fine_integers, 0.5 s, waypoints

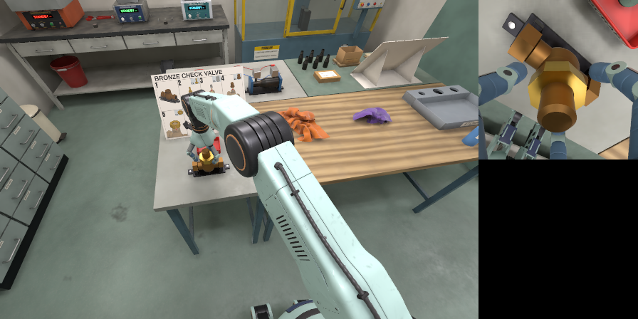R 600 278 895, -1 -1 -100, 24 -97 0, 70, tips 0 -44 147, 37 22 146, -37 22 146. Camera 48 202 1534, 63 -7 -77, -11 -99 0
60033,27829,89496,31121,3865,-168,7043,0,-4350,14673,3729,2155,14636,-3727,2160,14641

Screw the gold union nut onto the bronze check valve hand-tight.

60012,27766,89279,31093,4080,-169,5808,0,-3495,14684,3031,1734,14632,-3028,1739,14637
